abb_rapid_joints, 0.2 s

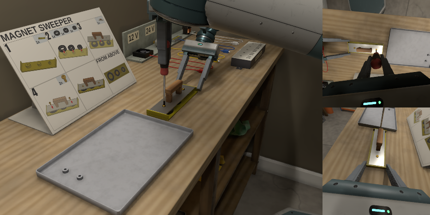R joints 93 52 -109 115 -75 33 -29, 569 -106 22, 13 69 -71, 98 -19 0, 75. L joints 107 24 -92 95 106 -94 -107, 600 75 180, 0 0 -100, -4 100 0, 32. Torso joints 627. Camera 338 875 473, 28 -83 -48, -95 -32 0
T_ROB_R: MoveAbsJ [93.5,52.2,-108.7,115.5,-74.6,32.6,-28.9], vmax, fine, tool0;
T_ROB_R: g_MoveTo 75.2;
T_ROB_L: MoveAbsJ [107.2,23.9,-92.0,94.9,105.9,-93.5,-106.5], vmax, fine, tool0;
T_ROB_L: g_MoveTo 32.2;
Set_torso [627.5];

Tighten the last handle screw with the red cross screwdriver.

T_ROB_R: MoveAbsJ [93.3,52.2,-108.7,115.4,-74.5,32.5,-29.0], vmax, fine, tool0;
T_ROB_R: g_MoveTo 65.2;
T_ROB_L: MoveAbsJ [109.4,23.7,-94.7,94.5,107.8,-91.8,-78.9], vmax, fine, tool0;
T_ROB_L: g_MoveTo 0.6;
